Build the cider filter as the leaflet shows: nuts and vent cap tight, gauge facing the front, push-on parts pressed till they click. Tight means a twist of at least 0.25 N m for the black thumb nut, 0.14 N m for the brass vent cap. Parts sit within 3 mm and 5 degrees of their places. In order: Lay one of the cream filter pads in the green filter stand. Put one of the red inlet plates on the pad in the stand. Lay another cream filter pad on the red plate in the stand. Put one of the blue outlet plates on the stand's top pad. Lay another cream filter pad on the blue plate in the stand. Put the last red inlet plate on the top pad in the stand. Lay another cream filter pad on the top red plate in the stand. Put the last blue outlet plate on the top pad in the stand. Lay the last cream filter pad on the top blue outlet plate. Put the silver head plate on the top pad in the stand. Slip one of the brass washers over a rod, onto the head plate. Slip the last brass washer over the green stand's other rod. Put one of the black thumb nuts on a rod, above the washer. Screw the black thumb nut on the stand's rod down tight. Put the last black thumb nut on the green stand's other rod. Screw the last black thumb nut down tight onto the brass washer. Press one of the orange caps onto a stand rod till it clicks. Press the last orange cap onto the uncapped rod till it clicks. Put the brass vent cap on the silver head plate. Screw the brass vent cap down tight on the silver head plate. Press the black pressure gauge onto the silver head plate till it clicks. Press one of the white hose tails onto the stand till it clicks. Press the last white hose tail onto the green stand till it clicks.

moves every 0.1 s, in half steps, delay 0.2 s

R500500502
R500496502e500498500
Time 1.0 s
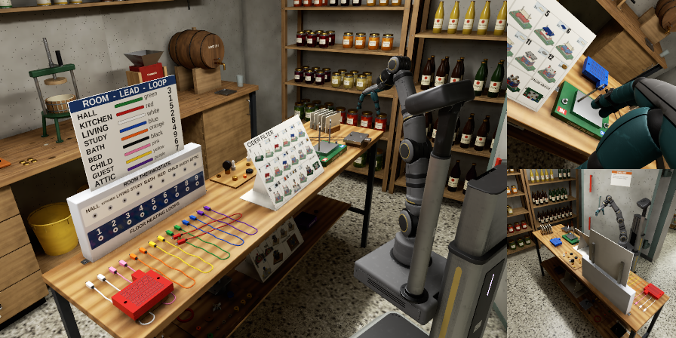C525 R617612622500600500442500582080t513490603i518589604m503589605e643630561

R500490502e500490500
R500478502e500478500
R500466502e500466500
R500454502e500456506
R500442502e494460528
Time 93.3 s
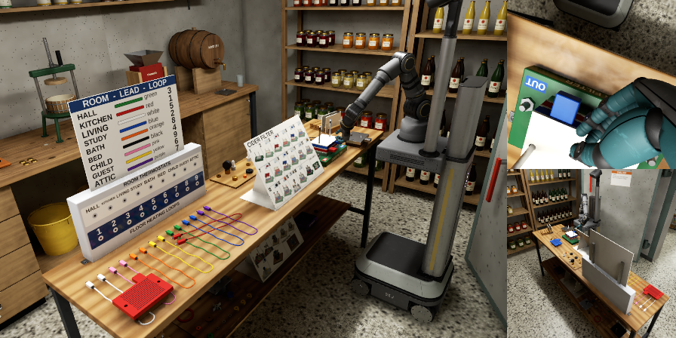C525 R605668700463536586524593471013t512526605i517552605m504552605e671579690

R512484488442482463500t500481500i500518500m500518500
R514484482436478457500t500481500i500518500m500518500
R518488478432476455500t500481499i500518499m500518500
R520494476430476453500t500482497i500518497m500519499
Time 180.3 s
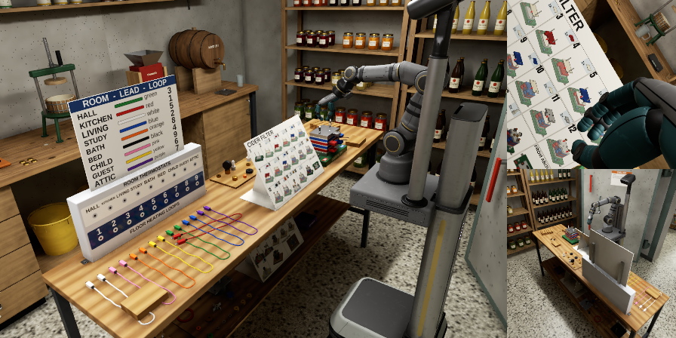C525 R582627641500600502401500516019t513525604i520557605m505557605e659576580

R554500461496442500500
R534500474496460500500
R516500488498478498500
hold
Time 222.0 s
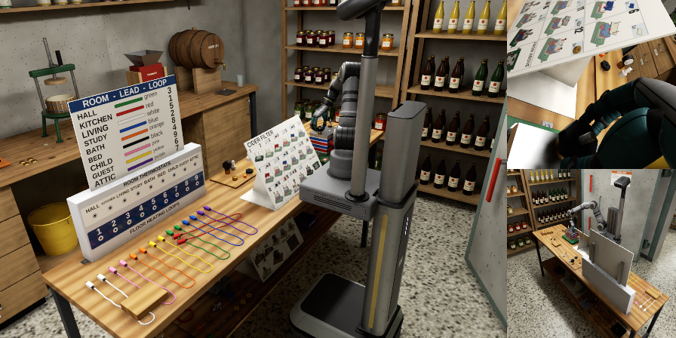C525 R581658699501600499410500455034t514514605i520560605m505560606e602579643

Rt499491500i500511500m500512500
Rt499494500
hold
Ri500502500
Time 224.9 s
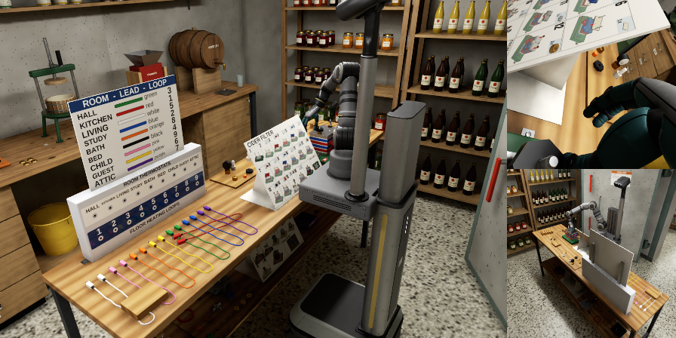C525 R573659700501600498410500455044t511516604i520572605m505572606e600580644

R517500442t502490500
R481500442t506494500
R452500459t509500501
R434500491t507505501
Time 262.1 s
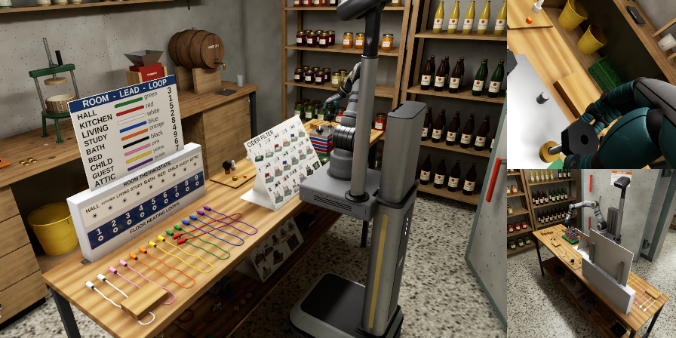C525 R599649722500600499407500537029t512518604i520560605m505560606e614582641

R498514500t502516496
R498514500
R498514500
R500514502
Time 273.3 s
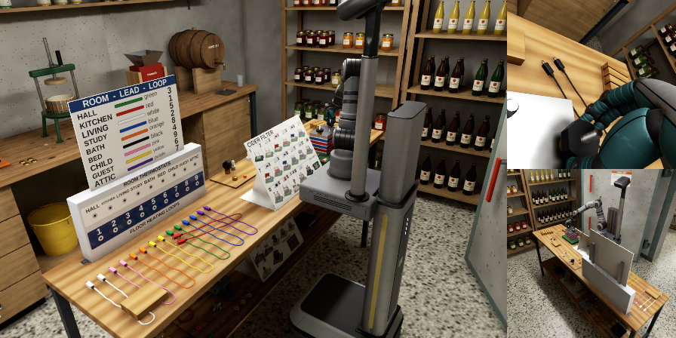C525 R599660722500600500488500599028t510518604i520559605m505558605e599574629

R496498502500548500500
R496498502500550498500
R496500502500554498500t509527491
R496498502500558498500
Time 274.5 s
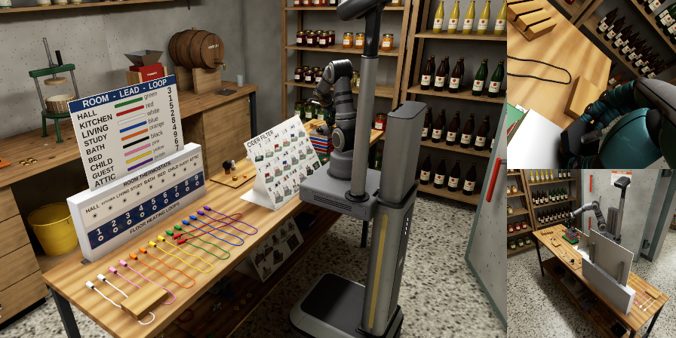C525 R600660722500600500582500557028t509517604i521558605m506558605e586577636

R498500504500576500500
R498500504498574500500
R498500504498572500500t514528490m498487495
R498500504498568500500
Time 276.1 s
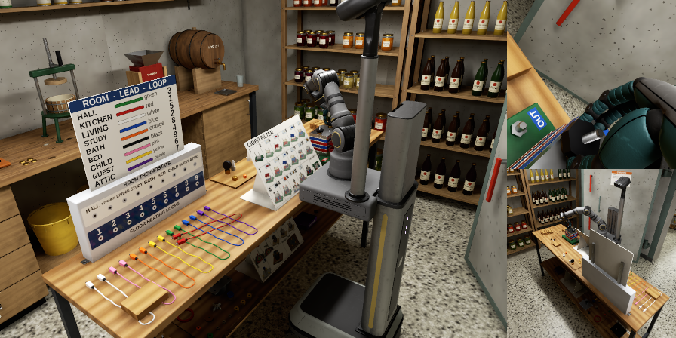C525 R599660721500600501587500451028t510518604i521559605m504558605e580593657

R502500502498564500500
R502500502500564500500
R502500502500562502500
R502500502500544502500
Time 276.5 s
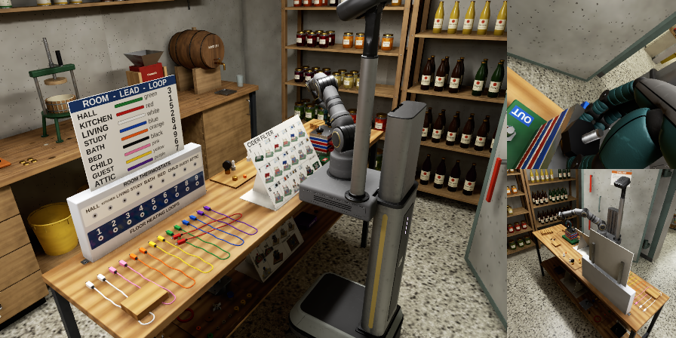C525 R599660721501600500565500424028t510518604i521559605m504558605e582600663

R502500502498526502500t516528490i497483495m500487496
hold
hold
hold
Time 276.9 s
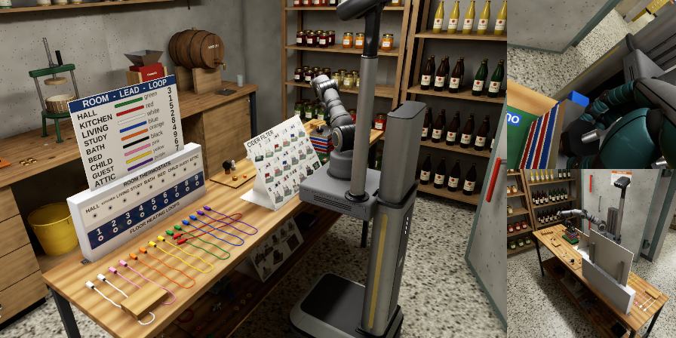C525 R599660721500600500546500411028t510518604i521559605m504558605e584603666

R502498502t512522494i497487496m500490496
R502496502t505507499i499496499m500496499
R502490502t500499500i500501500m500501500
R502484502t501499500i500501500
R502480500500502500500t502498500i500502500m500501500
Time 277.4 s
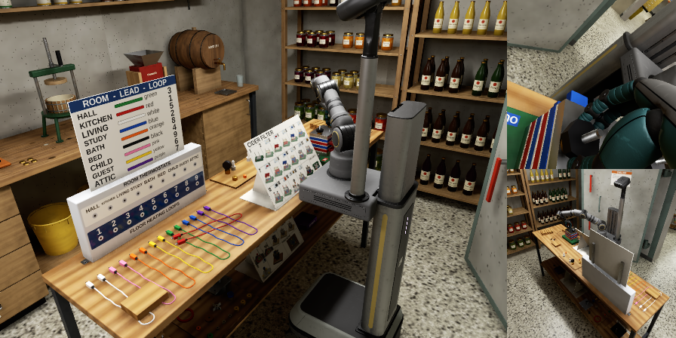C525 R599660721500600500545500411029t508518604i521559605m505559606e584603666

R500480500t501498500i500502500m500501500
R500486500t501495500i500505500m500505500
Rt502494500i499507500m500507499
Rt503496500i499505500
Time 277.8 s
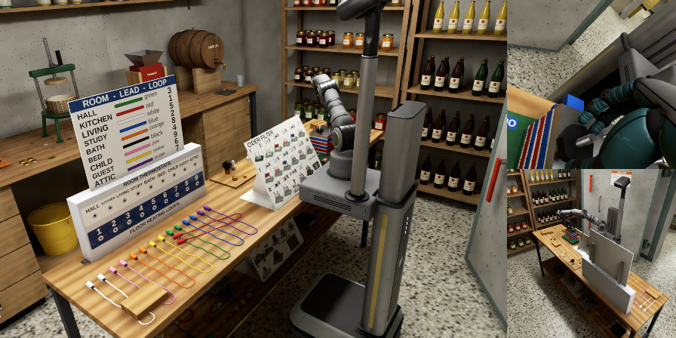C525 R599656722500600500544500410036t509514604i522563606m505562606e584603666

hold
Rm501501500
R498498498500498500500t501504500i499497500m501497500
R492490498500492500500t501506500i499495500m501495500
R482482496500482500500i500495500m500495500
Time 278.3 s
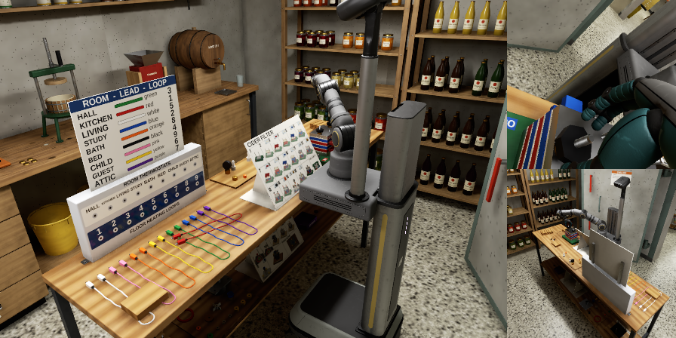C525 R599656722500600500544500410045t512510604i521568606m505568605e584603666

R458472490500464500500t500504500i500494500m500495500
R432468481500446500500t500504500m500495500
R398472471500432500500m500497500e457442440
R372482463500426500500t500506499i500496499m500497499
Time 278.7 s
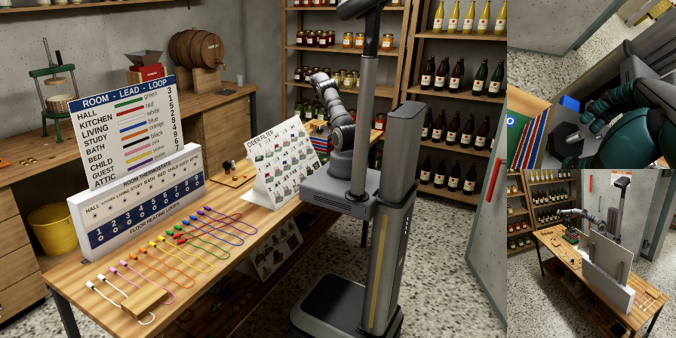C525 R595653721500600500556500417033t513516604i520561606m506562605e580598662

R354500460500426500500t500500501i500499500m500499500
R346512458500430500500t500504499i500497499m500497499
R344526458500434500500t500499500i500502500m500501500
R344532458500438500500
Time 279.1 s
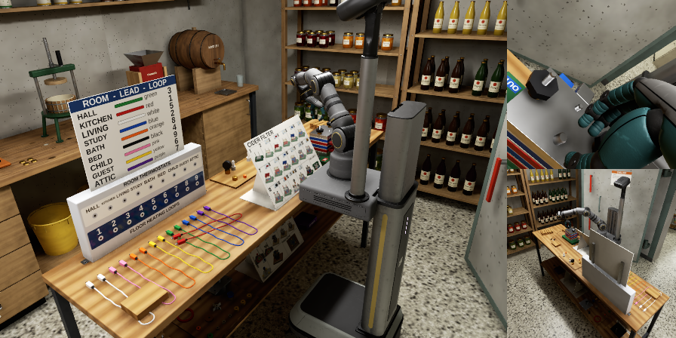C525 R574651714500600500585500447026t513520604i520558605m506559605e572590651

R346542460500438500500t500498501
R350550462498438500500
R352558464500434500500
R356566464500432500500
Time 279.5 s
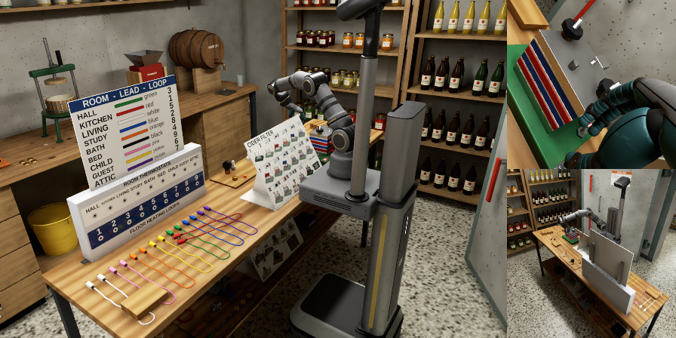C525 R548657707500600500598500482028t513519604i520559605m506560605e563591646

R362574467500428500500
R374582469500426502500
R392588475500430502500e460534490
R414586481500438502500
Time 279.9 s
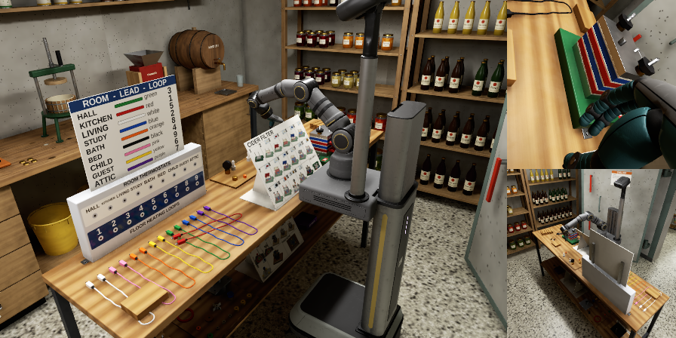C525 R524668701501600500597499523028t513519605i520560605m506560605e553598643

R442572489500458502500
R466554494500474502500
R486530498
hold
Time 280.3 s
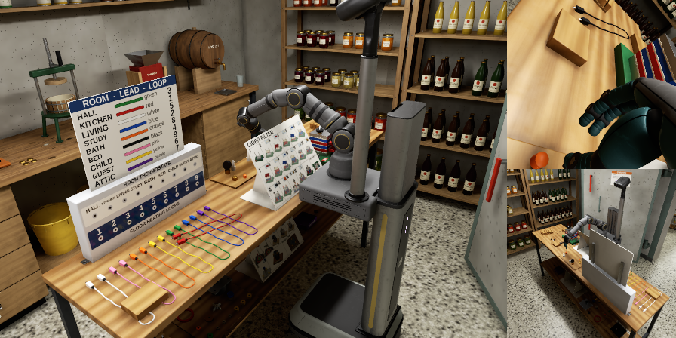C525 R510682697501600500584499554028t513519605i520560605m506560605e548603642

R500502502
hold
hold
hold
hold
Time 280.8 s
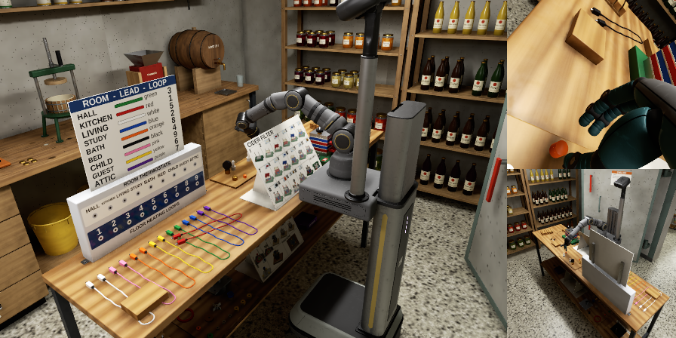C525 R508685697500600500583500556028t513519605i520560605m506560605e548604642

hold
R504498502
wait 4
R500512500
R500524500
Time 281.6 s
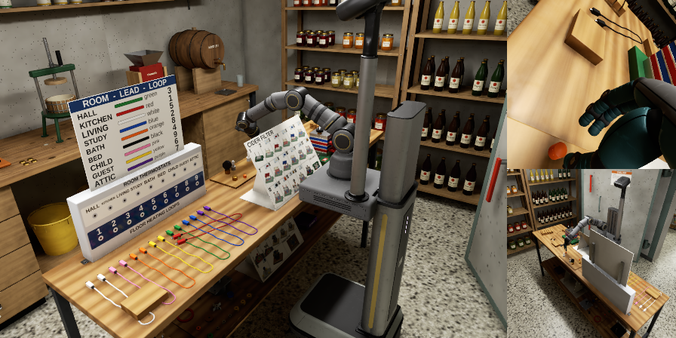C525 R509685697500600500583500556028t513519605i520560605m506560605e548603642

R502542500
R502550500
R502546500
R500532500
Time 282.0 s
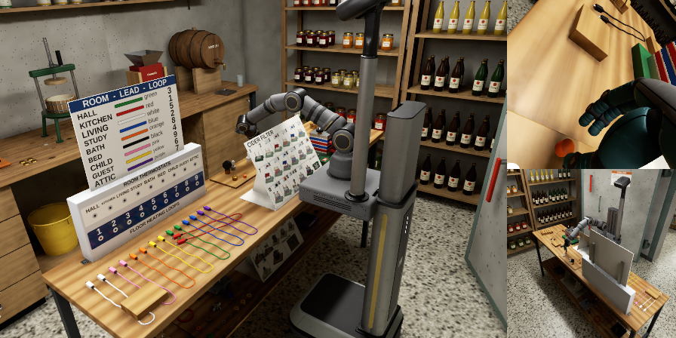C525 R509690697500600500583500556028t513519605i520560605m506560605e546606643

R500516500
hold
hold
hold
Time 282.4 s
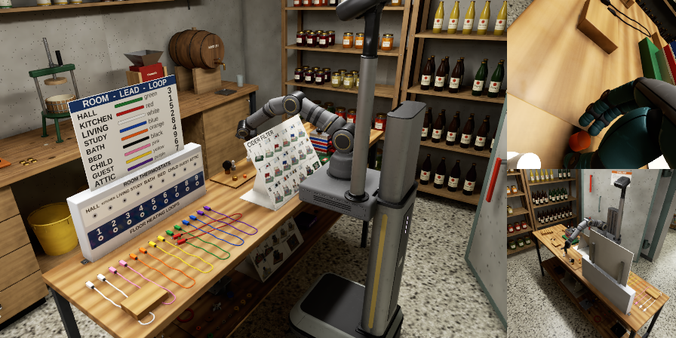C525 R509695697500600500583500556028t513519605i520560605m506560605e545608643

Rt500504500i500498501m500498501
Rt500506500i500496501m500496501
Rt500506500i500495500m500496500
Rt500505500i500493500m500494500
Rt500505500i500493500m500494500
Rt500505500i500494500m500495500
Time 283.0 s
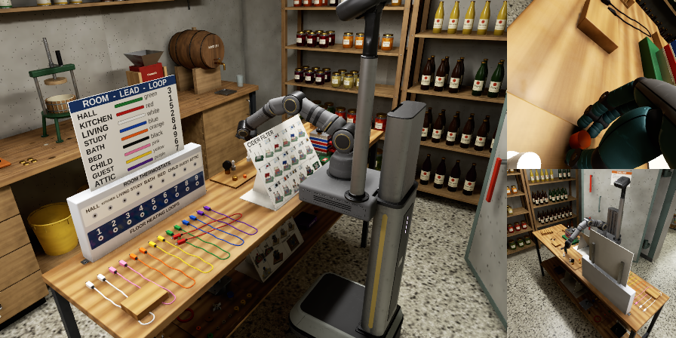C525 R509695697500600500583500556019t513524605i520556606m506556605e545608643

Rt500505500i500493500m500494500
Rt500501499i500497499m500494499
Rt500503499i499497499m500499499
Rt501509497i499496498m500498498
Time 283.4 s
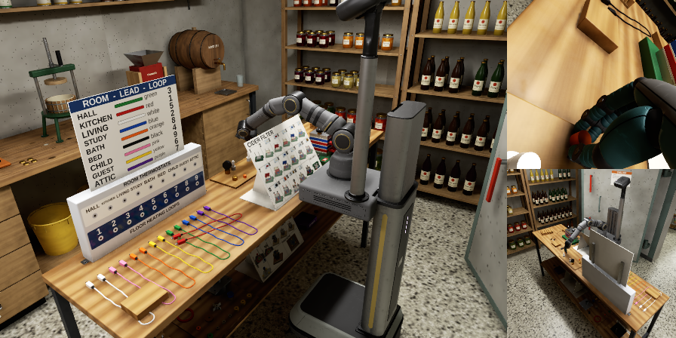C525 R509695697500600500583500556010t513527605i521550607m506550606e545608643

Rt501515495i499494498m499497498
Rt502517494i499492497m499494497
Rt502515495i498492497
hold
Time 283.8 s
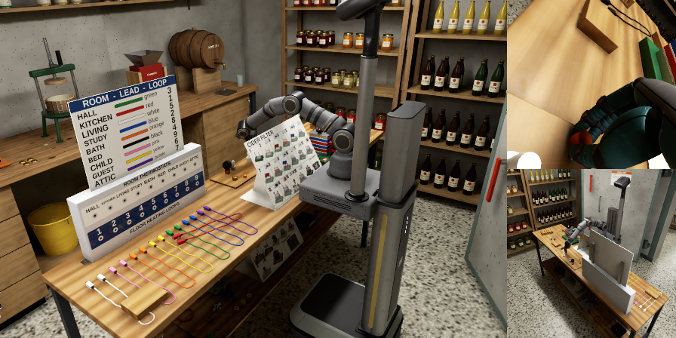C525 R509695697500600500583500556007t512529604i521549606m505550605e545608643

R500498502
R500494502
R502484502
R510462500500504500500
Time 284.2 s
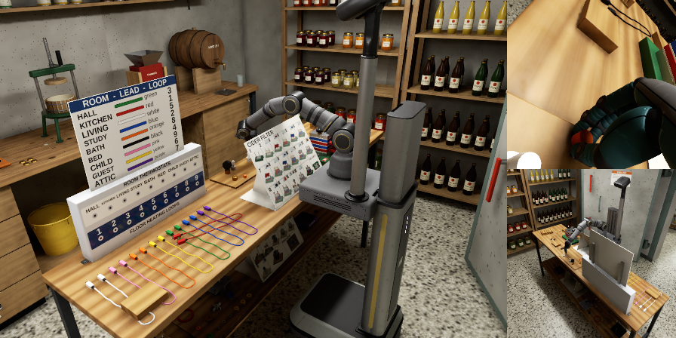C525 R509695697500600500583500556007t512530604i520549606m505550605e545608643

R520434498500510500500
R540402496502520498500
R562380497502530498500
R586372497502538498500
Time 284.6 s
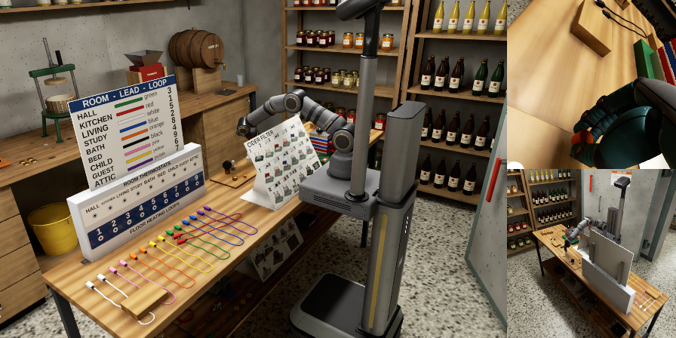C525 R511688697500600500585500553007t512530604i520549606m505550605e548602642

R604376497500540498500
R622386497500540496500
R632398499500540496500
R644412502500540496500
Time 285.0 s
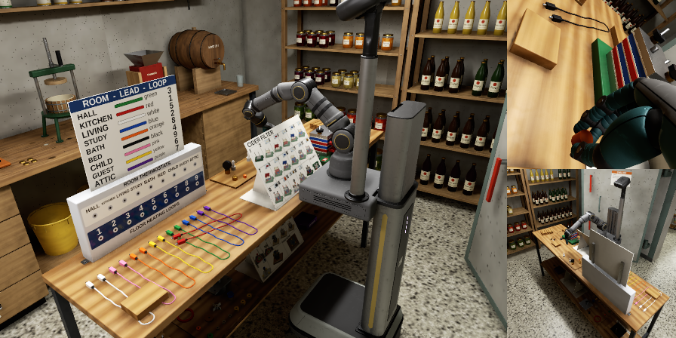C525 R525667697501600501594499535007t512530604i520549606m505550605e559589638

R650426504500538496500
R658442504500538496500
R662458506500540496500
R656476506502542496500
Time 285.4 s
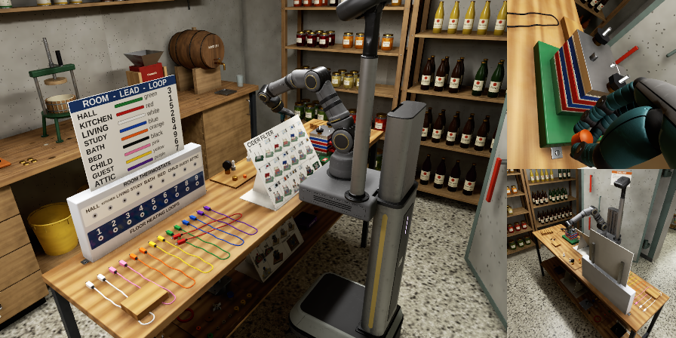C525 R549652697502600502599497513007t512530604i520549606m505550605e571579633

R642492508502542496500
R608502505502536496500
R574508505500526498500
R538506504500514498500
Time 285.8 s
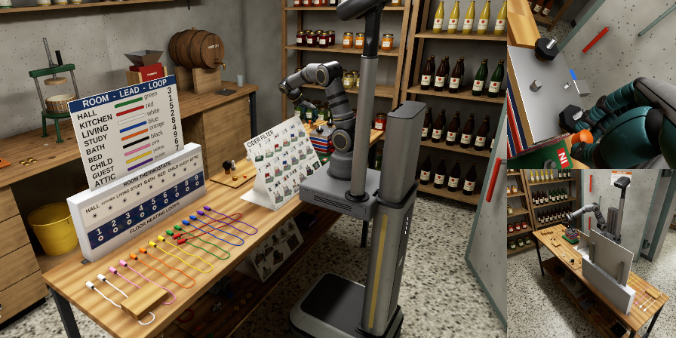C525 R574648698504600502599496489007t512530604i520549606m505550605e579576631

R516504502t503513496i498491497
hold
hold
hold
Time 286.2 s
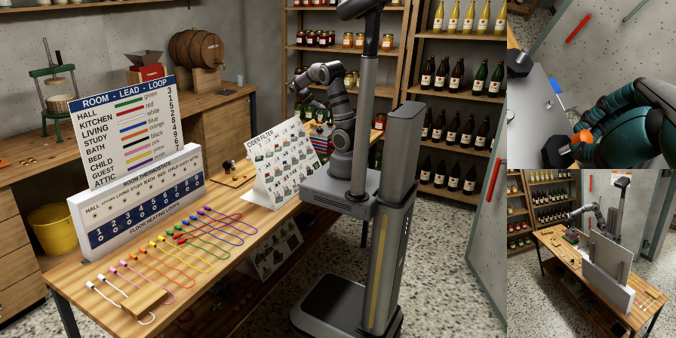C525 R581649699505600502598495480007t512530604i520549606m505550605e580576632

hold
hold
hold
R498500502
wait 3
R500500500
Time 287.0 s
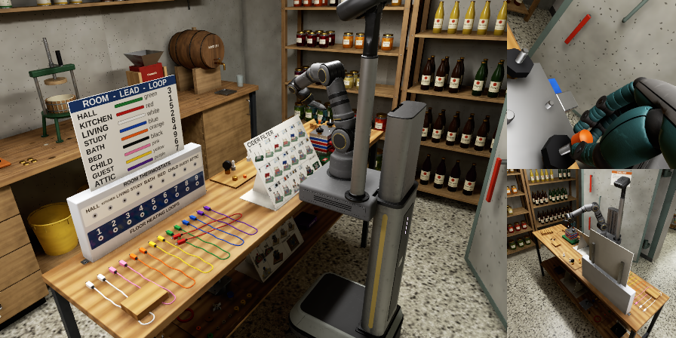C525 R581649699506600502598495480007t512530604i520549606m505549605e580576632

hold
R500502500
R500504500
R500508498502500500500
R502510498
R502512498
R500512500502502500500
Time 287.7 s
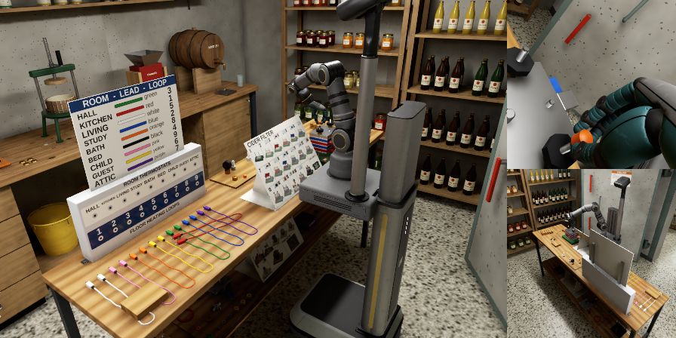C525 R581650699506600502598495480007t512530604i520549606m505549605e580576632

R500514500
R500514500
R500512500
R500508500
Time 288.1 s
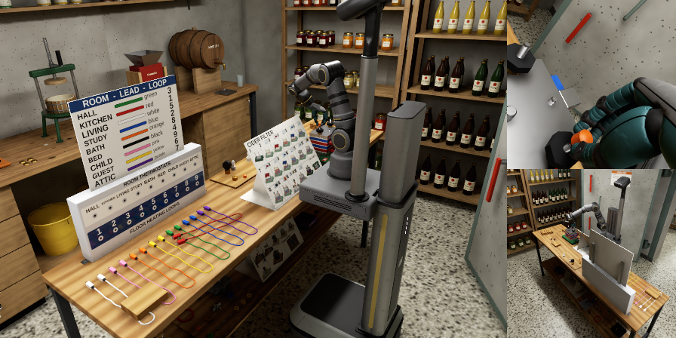C525 R581652698506600503598495480007t512530604i520549606m505549605e579577632

Re506500504
hold
hold
hold
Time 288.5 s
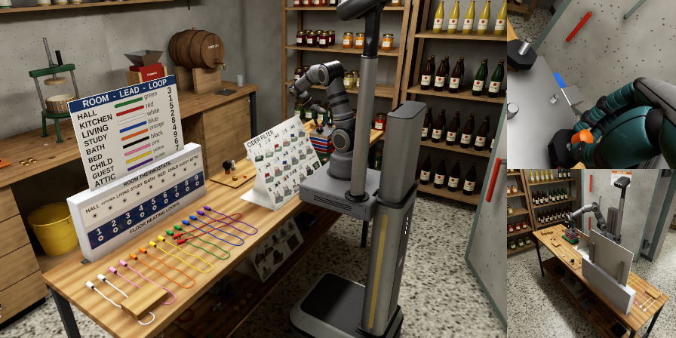C525 R581653698506600503598495480007t512530604i520549606m505549605e580577633

Ri498490496m500495498
R500504502
R500510502
R500516502
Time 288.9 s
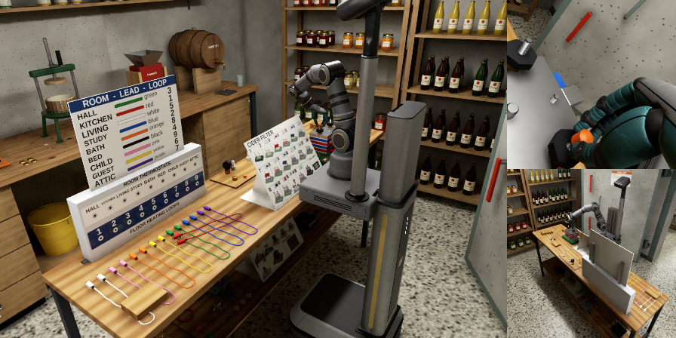C525 R582653698506600503598495480006t512530604i520548606m505549605e580577633

hold
hold
R498500500
R498494500
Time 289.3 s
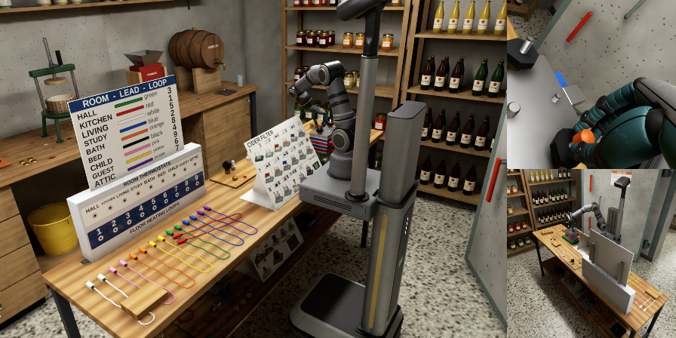C525 R582654698506600504598495480006t513529604i520548605m505549604e580577634

R498492500
hold
hold
R500496500
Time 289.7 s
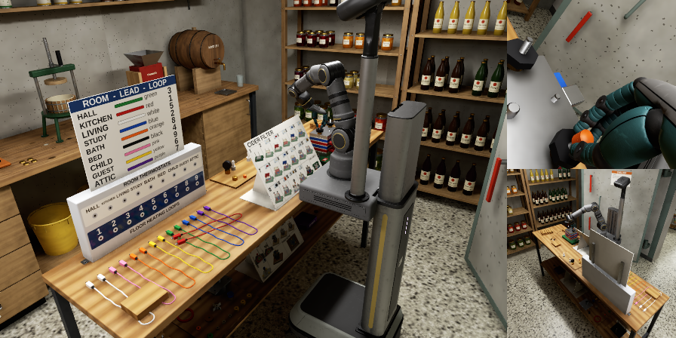C525 R581654698506600503598495480006t513530604i521548605m505549605e580577633

hold
Rt502510497i498493498m500497499
R500498500t501504499i499498499m500499500
Rt500499500i500501500m500501500
R496490500t500499500i500501500m500501500
R490478502500498500500t500498500i500502500m500502500
R468458502500492500500t500498500i500502500m500503500
R440448501498484500500t500495500i500505499m500505499
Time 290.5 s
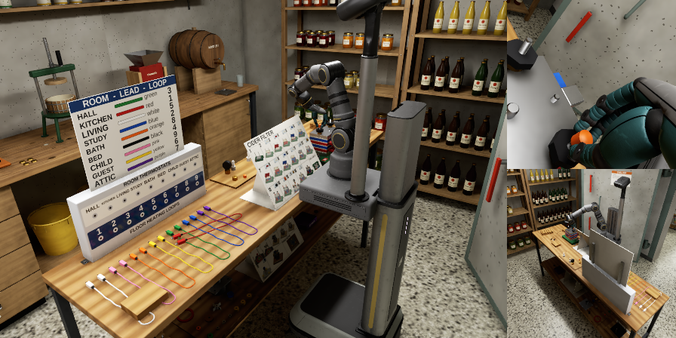C525 R581653698506600503598495480011t513528605i521551606m505551605e580577633

R400452497498472500500t500492500i499508499m500508499
R370470493498462500500i499507500m500506500
R350492482498454500500
R344512472498450502500i500501500
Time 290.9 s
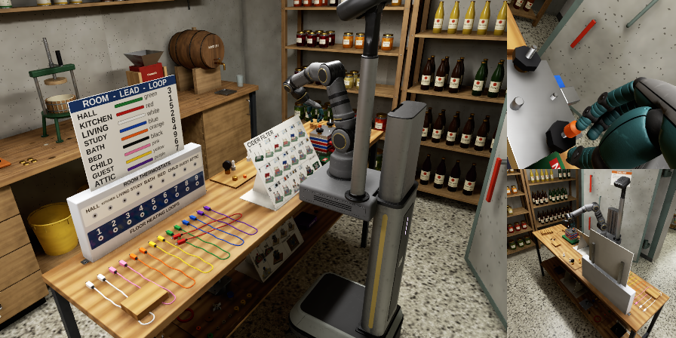C525 R573646698505600503599495487020t513523605i521555605m505556605e579576632

R344528460496450502500m500499500
R349540450496452502500
R355548440496456502500
R359556434498458502500
